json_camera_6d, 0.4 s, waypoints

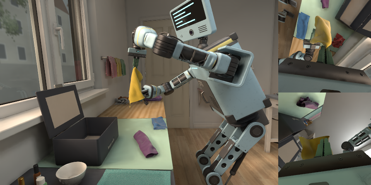R 17 37 1096, 5 20 -98, 95 -32 -1, 2. L -26 -154 1062, -13 97 20, -98 -10 -18, 3. Base. Camera 389, -5 -99 -14
{"right": {"position": [0.017, 0.037, 1.096], "rotation": [0.320, 0.926, 0.203, 0.946, -0.324, -0.013], "gripper": 0.002}, "left": {"position": [-0.026, -0.154, 1.062], "rotation": [0.155, 0.221, -0.963, -0.979, -0.096, -0.179], "gripper": 0.003}, "base": [0.000, 0.000, 0.000]}

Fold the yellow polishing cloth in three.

{"right": {"position": [0.019, 0.005, 1.134], "rotation": [0.210, 0.896, 0.392, 0.978, -0.196, -0.075], "gripper": 0.000}, "left": {"position": [-0.028, -0.152, 1.027], "rotation": [0.145, 0.312, -0.939, -0.981, -0.078, -0.177], "gripper": 0.003}, "base": [0.000, 0.000, 0.000]}
